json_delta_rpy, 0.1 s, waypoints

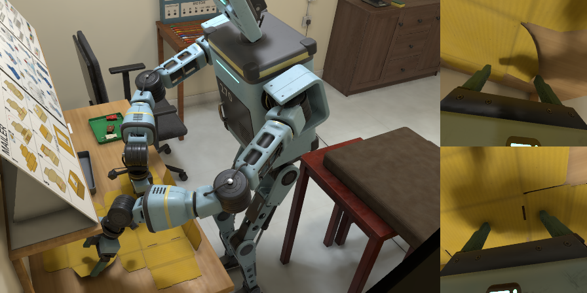R 476 72 835, 1 0 -100, -1 -100 0, 106. L 684 272 863, 51 -10 -85, 1 99 -12, 92. Base. Camera 710 1111 1883, -36 -71 -61, -90 43 5

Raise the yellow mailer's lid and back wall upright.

{"right": {"position": {"x": -1.7, "y": -0.4, "z": -15.9}, "rotation": {"roll": 0.2, "pitch": 0.4, "yaw": 1.2}}, "left": {"position": {"x": -0.4, "y": -13.9, "z": 23.2}, "rotation": {"roll": -15.0, "pitch": 0.5, "yaw": -0.6}, "grip": 0.82}, "base": {"forward": -0.2, "left": 0.3, "turn_left": 0.0}}
